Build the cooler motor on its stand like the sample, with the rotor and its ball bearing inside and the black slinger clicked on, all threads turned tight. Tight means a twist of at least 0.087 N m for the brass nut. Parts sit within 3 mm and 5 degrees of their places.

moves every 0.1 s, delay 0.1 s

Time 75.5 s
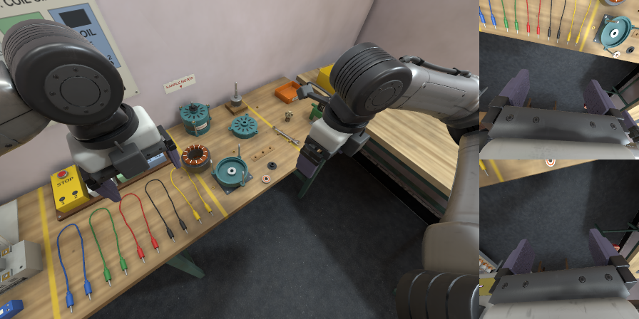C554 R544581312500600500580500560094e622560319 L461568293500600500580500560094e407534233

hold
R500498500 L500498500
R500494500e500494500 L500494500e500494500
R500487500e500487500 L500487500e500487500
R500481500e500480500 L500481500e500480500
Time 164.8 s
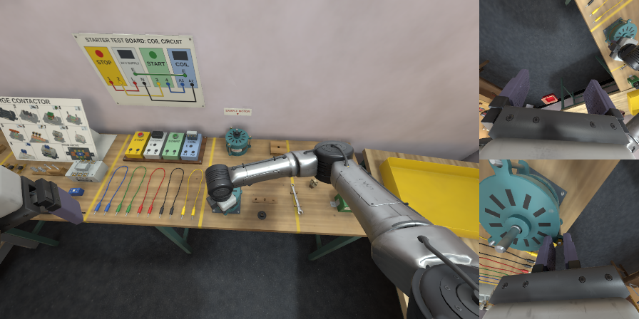C554 R486661318500600500560500420017e567608329 L429568269500600500580500560094e387540202

hold
hold
hold
R500500500500476500500e500493503
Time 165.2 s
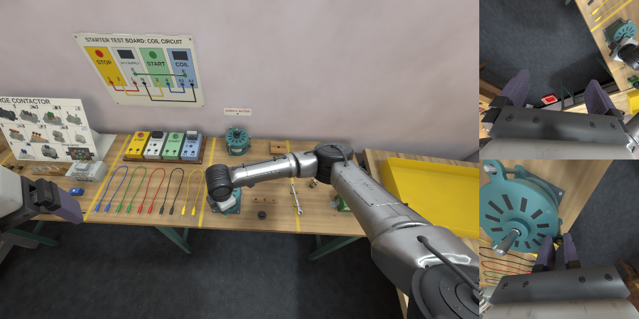C554 R486661318500600500553500415017e567609329 L429568269500600500580500560094e387540202

R500500500500453500500
R501500501500442500500
R501500500500442500500e498486506
R500500500500441500500
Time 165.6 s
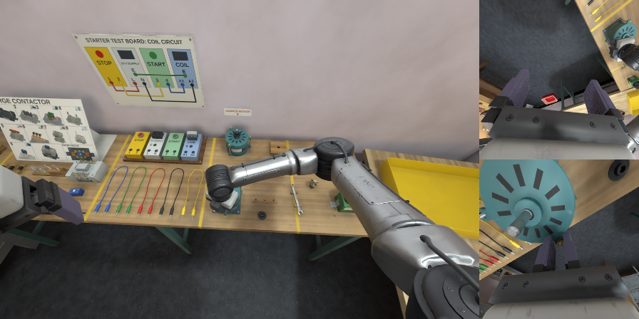C554 R486662318500600500588500453017e567606330 L429568269500600500580500560094e387540202

R500500500500441500500
R500500500499442500500
R500500499499442500500e497487505
R500500500500442500500
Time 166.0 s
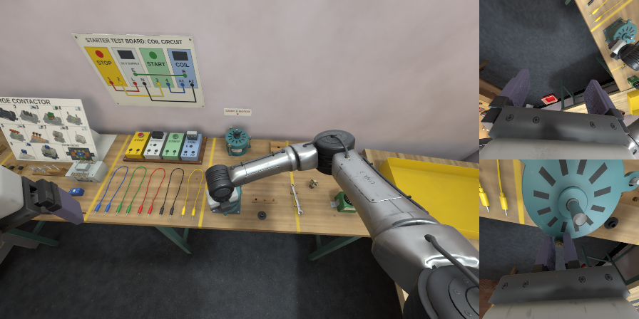C554 R487662317500600500590500543017e566601332 L429568269500600500580500560094e387540202

R500500501500441500500
R500500500500441500500
R500500500500441500500e497487504
R500500500500442500500
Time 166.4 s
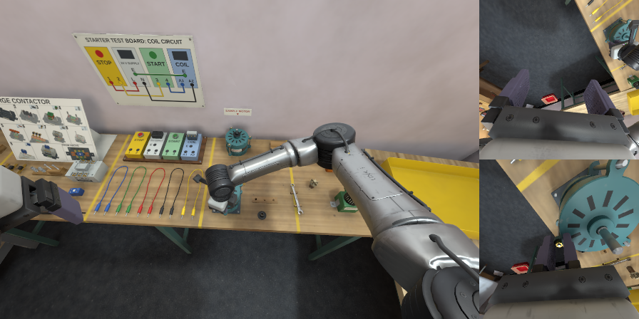C554 R487662318500600500529500596017e564597334 L429568269500600500580500560094e387540202

R499499500500442500500
R500500500500442500500
R500500500500441500500e497488503
R500500500500441500500
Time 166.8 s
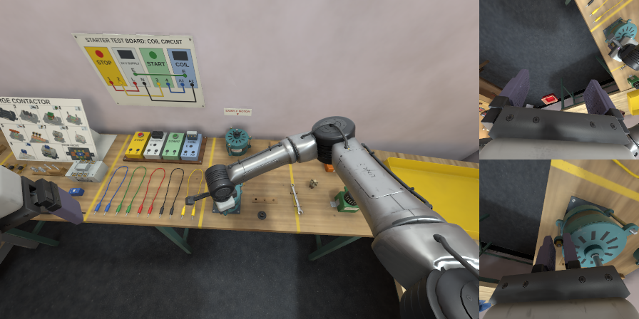C554 R487662318500600500449500586017e563592335 L429568269500600500580500560094e387540202

R500499500500442500500
R500500500500442500500
R500500500500441500500
R499500500500441500500e495489502
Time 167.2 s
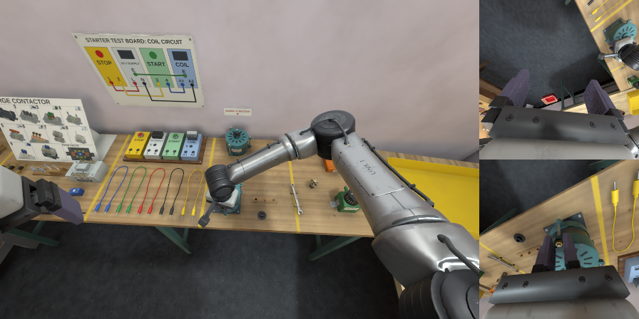C554 R487662318500600500402500520017e561588336 L429568269500600500580500560094e387540202

R500500500500442500500
R500500500500442500500
R501500500500443500483
R500500500500450500500e496492501
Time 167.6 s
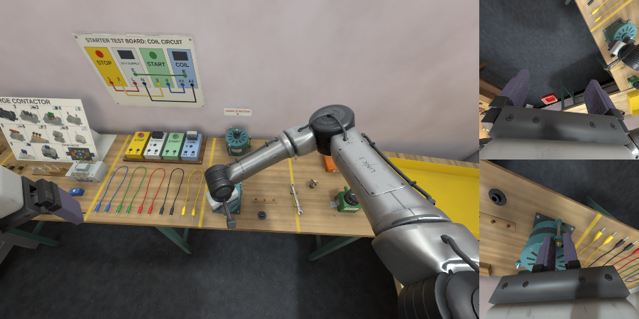C554 R487662318500600500413500450017e560585337 L429568269500600500580500560094e387540202

R500499500499461500500
R500500500500478500500
R500500500500492500500
hold
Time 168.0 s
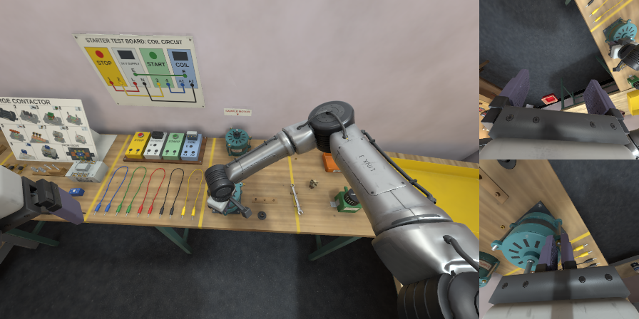C554 R487662318500600500454500411010e559582337 L429568269500600500580500560094e387540202

hold
R500500500500522500500
R500500500500545500500e502506499
R500500500500556500500
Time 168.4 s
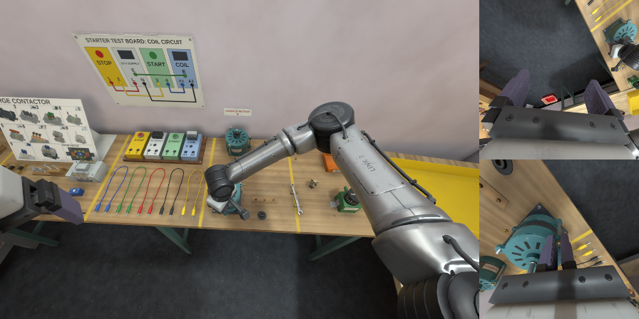C554 R487662318500600500437500422010e559583337 L429568269500600500580500560094e387540202

R500500500500557500500
R499500499500557500500e504508499
R499500499500557500500
R499500499500557500500
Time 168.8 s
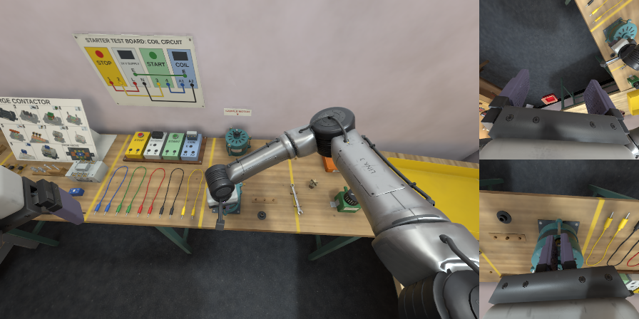C554 R487662318500600500400500491010e560586336 L429569269500600500580500560094e387540202

R499500499500557500500
R499500499500556500500e503506499
R499500500500557500500
R499500500500557500500
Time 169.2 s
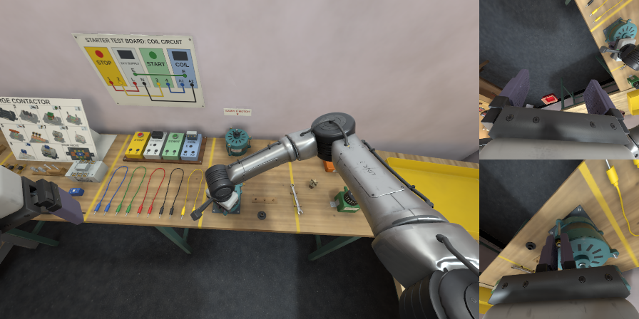C554 R487662318500600500425500566009e562590336 L429568269500600500580500560094e387540202

R499500500500557500500
R499500500500557500500
R499500500500557500500e503508498
R499500500500557501500
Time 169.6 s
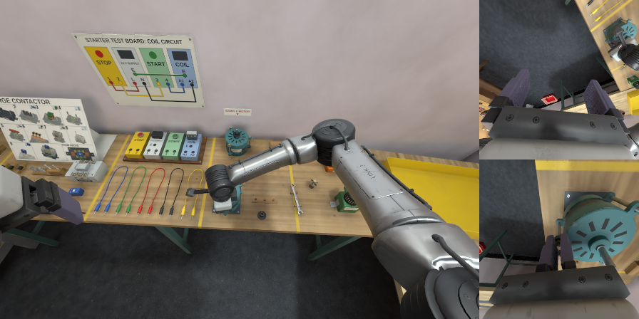C554 R487662318501600500496500600009e563594335 L429568269500600500580500560094e387540202

R499500500500557500500
R499500500500557500500
R499500500500557500500e502509497
R499500500500557500500
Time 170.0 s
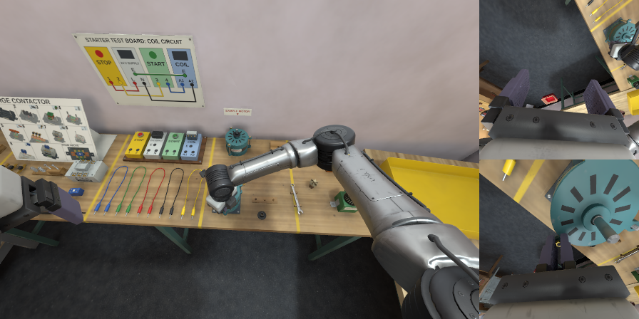C554 R487662318500600500569500572009e565598334 L429568269500600500580500560094e387540202

R499500500500557500500
R499500500500557500500
R499500500500555500500e502510496
R499500500500548500500
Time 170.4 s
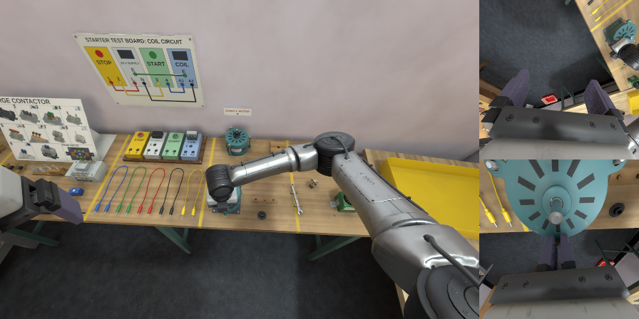C554 R487662318501600500600499500009e566602332 L429568269500600500580500560094e387540202

R499500500500538500510
R499500500501521500508
R499500500501508500500
hold
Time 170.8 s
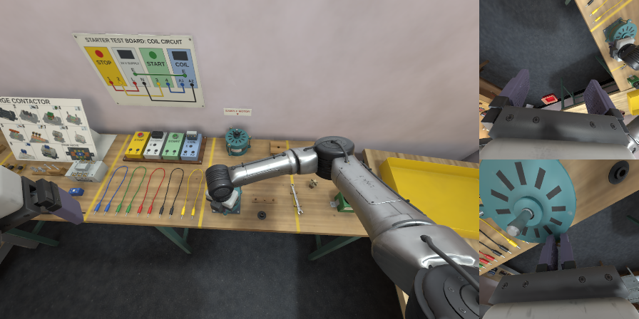C554 R487662318501600500590499457009e566605331 L429568269500600500580500560094e387540202

hold
hold
hold
hold
R500494500
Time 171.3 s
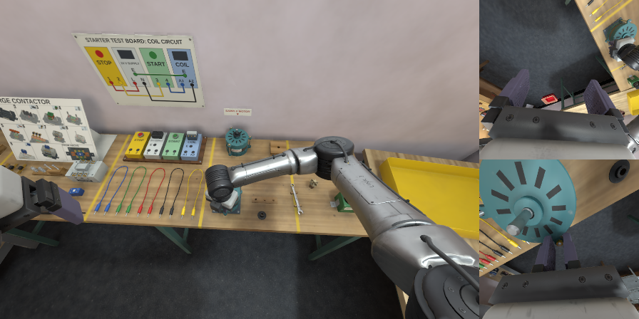C554 R487662318501600500590500456017e566606331 L429568269500600500580500560094e387540202

R501486501500498500503
R503471506500489500500
R505461511500477500500
R507464515500466500500e509471510
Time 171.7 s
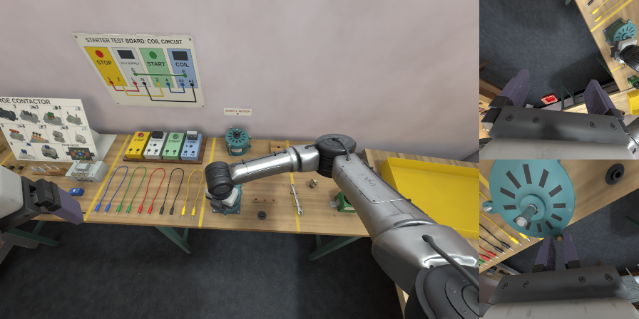C554 R487656318501600500592500462017e567603332 L429568269500600500580500560094e387540202

R508476517499459500500
R509487518499456500500
R510492519500456500500
R510496519500455500500
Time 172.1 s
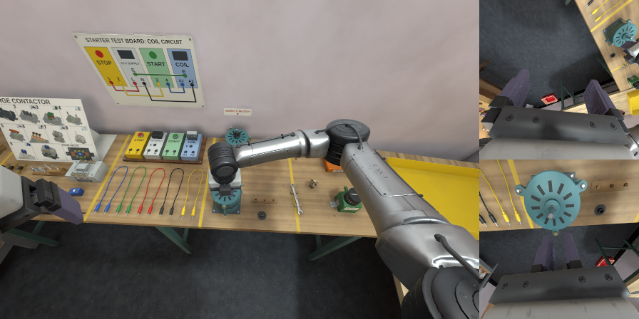C554 R490645324500600500600500507020e571593335 L429568269500600500580500560094e387540202

R510499519500455500500
R509502519500455500500
R509504519500456500500e509492501
R509506519500455500500e508492501
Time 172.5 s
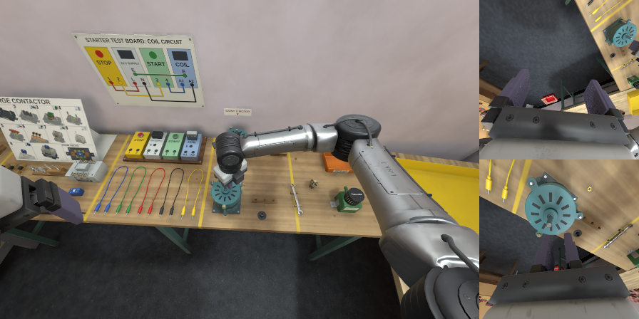C554 R494644333500600500571500570020e576590335 L429568269500600500580500560094e387540202

R509508519500455500500
R510510519500455500500
R510512519500456500500
R510515518500456500500
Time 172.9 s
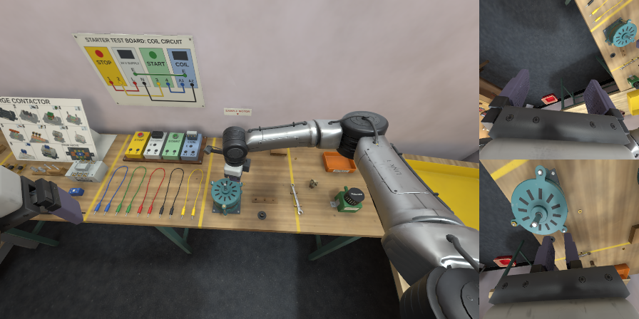C554 R498647341500600500515500599020e579588335 L429568269500600500580500560094e387540202

R509517518501455501500
R510520519501455501500e504501499
R510523519500455500500e502502499
R510529519500455500500e498505499
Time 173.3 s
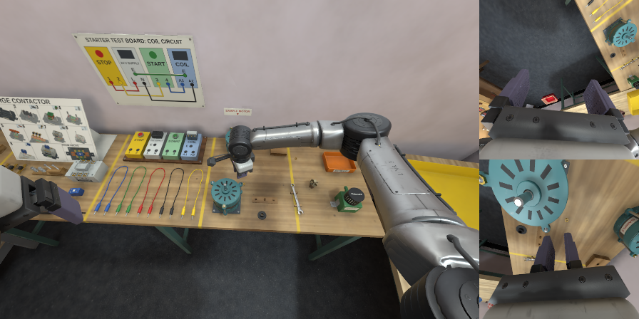C554 R502654348499600500454500589020e581589335 L429568269500600500580500560094e387540202

R509535518500456500500
R508542516501461500500
R506545513501469500500
R504542507500480500500
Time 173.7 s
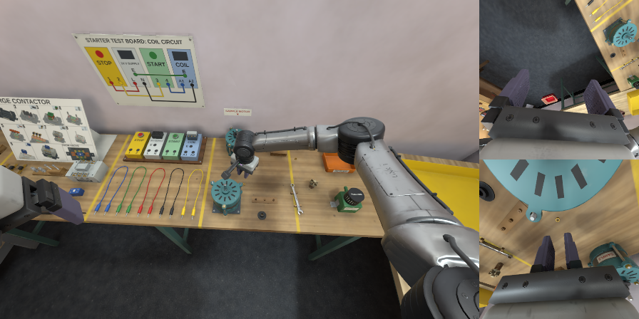C554 R506668356500600500412500547020e579593334 L429568269500600500580500560094e387540202

R502534504500489500500
R500519502
R500507501
hold
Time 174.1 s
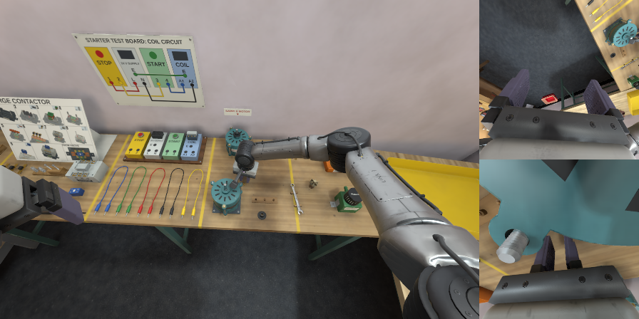C554 R507682358500600500404500529020e575599333 L429568269500600500580500560094e387540202

hold
hold
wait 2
R500507500500499500500
R500514500
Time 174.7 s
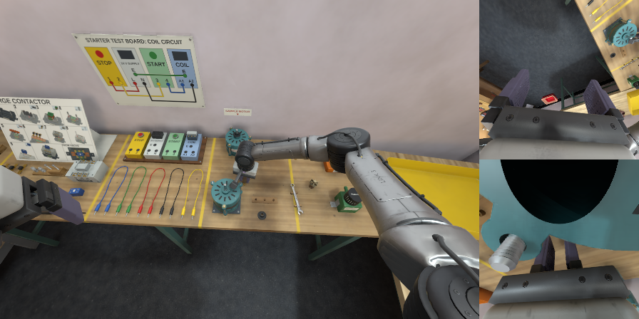C554 R507682358500600500404500529020e575599333 L429568269500600500580500560094e387540202

R500516500
R500512500
hold
R501502500
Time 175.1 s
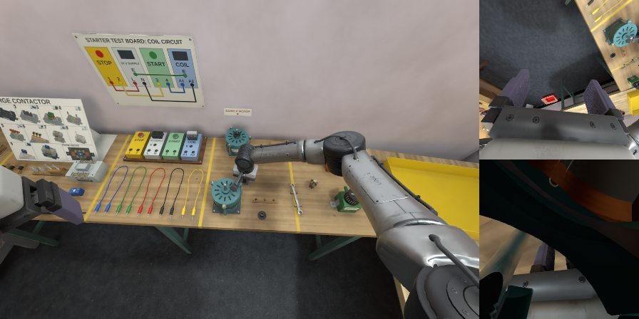C554 R507688358500600500404500528020e574602332 L429568269500600500580500560094e387540202

hold
R500500500500500500480
hold
hold
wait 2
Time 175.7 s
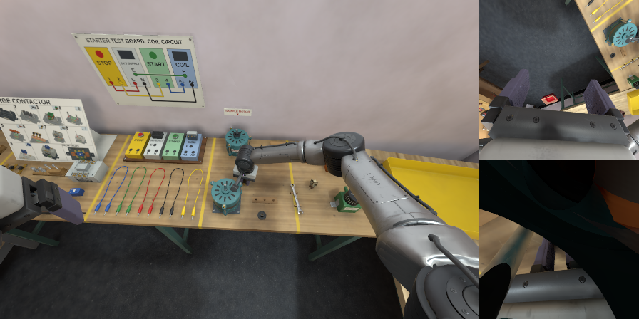C554 R507688358500600500404500528020e574603332 L429568269500600500580500560094e387540202

hold
hold
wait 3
R500499500
R499494501500498500500
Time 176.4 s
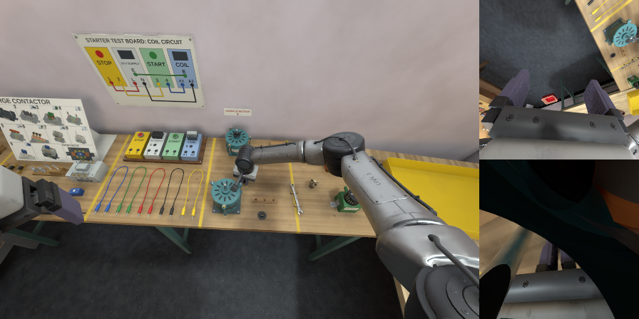C554 R507688358500600500404500528009e574603332 L429568269500600500580500560094e387540202

R495477504500493500500e502485505
R491460505500485500500e502477508
R488453502500474500500e502475508
R488457496500464500500e502478506
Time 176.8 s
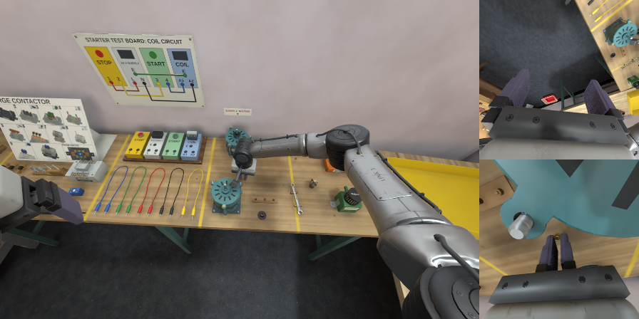C554 R505677359500600500401500513009e574597333 L429568269500600500580500560094e387540202

R488465490500459500500e500482505
R490471488500458500500e500485504
R491477486499458500500e499487503
R492480485499458500500
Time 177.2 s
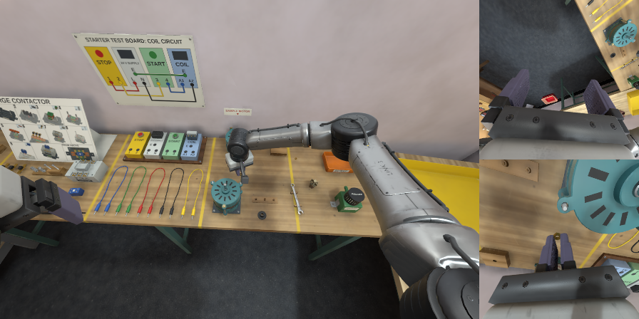C554 R500663355500600500410500457009e575589336 L429568269500600500580500560094e387540202

R493484482500458500500
R495488480500458500500
R499496476500462500500
R502502476500469500500
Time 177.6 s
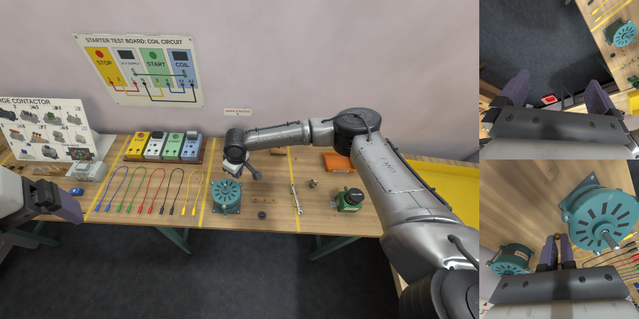C554 R498657348500600500449500414009e575586336 L429568269500600500580500560094e387540202

R503503484500482500500
R501501494
hold
hold
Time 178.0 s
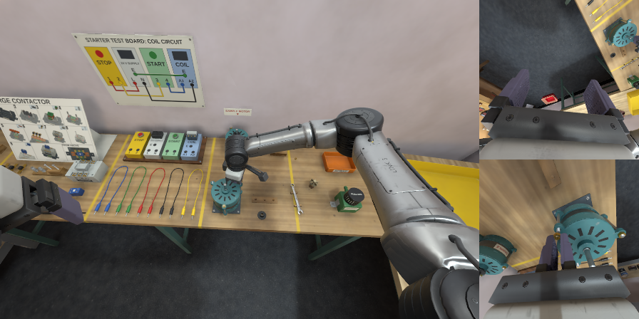C554 R498658342500600500470500405009e576586336 L429568269500600500580500560094e387540202

hold
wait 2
R500503499
R500506499
R500507499
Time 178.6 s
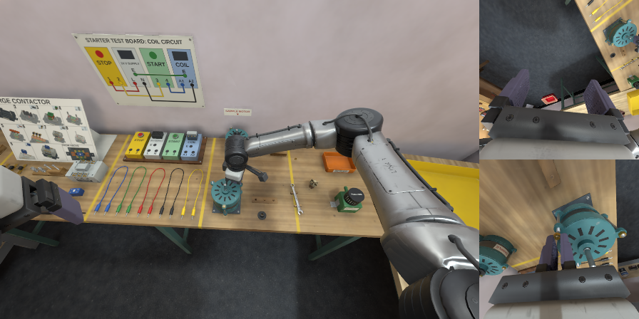C554 R498658342500600500469500405009e576586336 L429568269500600500580500560094e387540202

R500505500
R500504500
R500504500
hold
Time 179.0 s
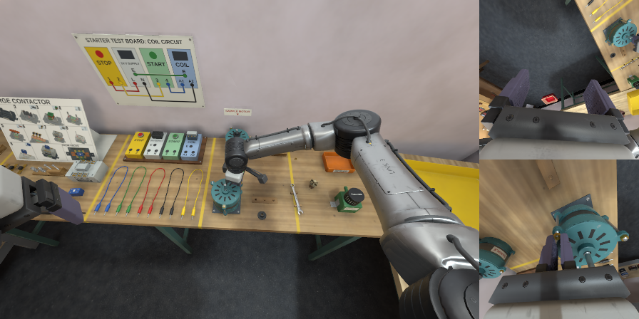C554 R498661342500600500469500405009e575587336 L429568269500600500580500560094e387540202

hold
R500501501500507500500e498497501
R501501502500515500500
R501501502500519500500
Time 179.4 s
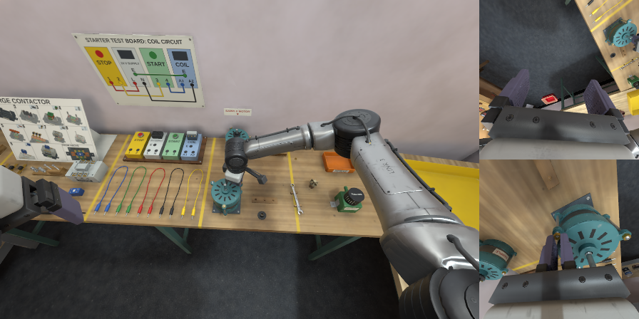C554 R498661342500600500463500407009e575587336 L429568269500600500580500560094e387540202

R501501502500520500500
R501501502500520500500
R502501502500519500500
R502501502500519500500
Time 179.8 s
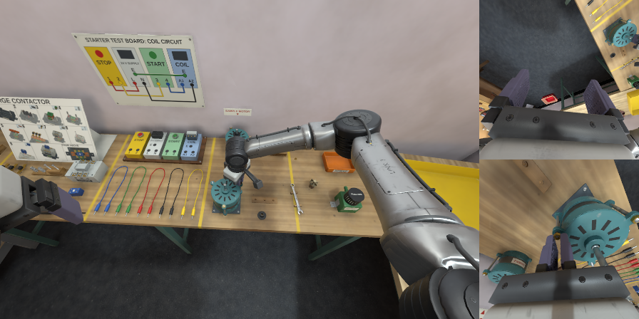C554 R499661343500600500439500421009e575587336 L429568269500600500580500560094e387540202

R502501502500518500510
R501501501500513500509
hold
hold
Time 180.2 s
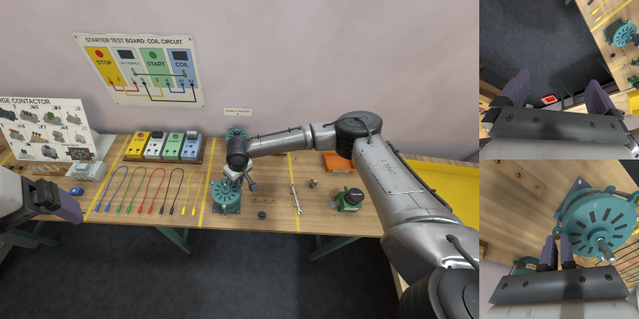C554 R499661344500600500424500435013e576588336 L429568269500600500580500560094e387540202

hold
R502499497
R505499495
R506499493
